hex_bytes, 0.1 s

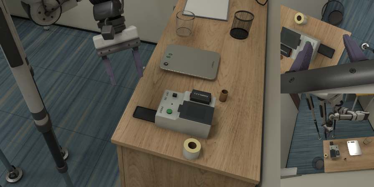R -38 505 550, 24 88 -41, -95 13 -28, 63. Camera 1534, 0 72 69, 100 0 0

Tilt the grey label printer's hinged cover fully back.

7E479584C85D7ED727744
